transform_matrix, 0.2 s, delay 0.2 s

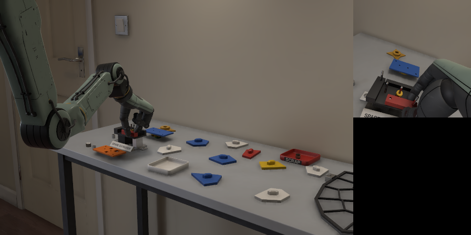R 622 236 65, 5 27 -96, 98 -17 0, 6, tips 20 37 148, 22 71 150, 8 54 76, -13 52 67. Camera -401 -961 499, 70 68 -24, 69 -72 -1
matrix: 0.167 0.985 0.050 0.622 0.948 -0.174 0.268 0.236 0.272 0.003 -0.962 0.065; gripper: 0.006; thumb: 0.020 0.037 0.148; index: 0.022 0.071 0.150; middle: 0.008 0.054 0.076; ring: -0.013 0.052 0.067

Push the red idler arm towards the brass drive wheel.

matrix: 0.167 0.985 0.050 0.622 0.948 -0.174 0.268 0.236 0.272 0.003 -0.962 0.072; gripper: 0.012; thumb: 0.020 0.033 0.148; index: 0.021 0.076 0.150; middle: 0.008 0.054 0.075
